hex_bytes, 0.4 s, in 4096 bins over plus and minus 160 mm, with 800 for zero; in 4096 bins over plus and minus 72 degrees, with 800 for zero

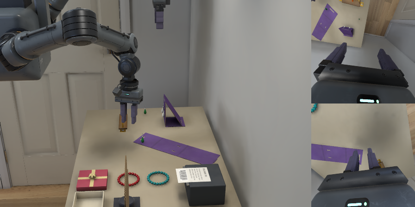R -107 685 1344, -4 99 -11, -97 -1 25, 28. L 11 394 1668, 0 100 0, -6 0 100, 94. Base. Camera 798, 0 42 91, 100 1 0

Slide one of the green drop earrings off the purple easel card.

5B060D95D7F2866889DAA800800800800800800000800800800
